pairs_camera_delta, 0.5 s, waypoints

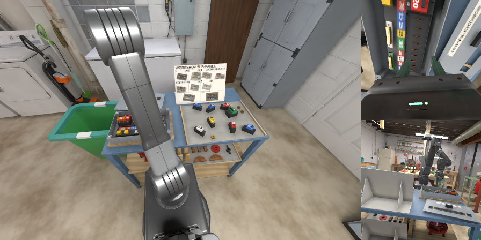R -231 -87 791, 0 68 74, -37 -69 63, 53. Camera 667, 0 -67 -74

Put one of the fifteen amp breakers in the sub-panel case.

position x=+193 y=-47 z=+44 rotation rx=+0.0 ry=-15.1 rz=-17.3
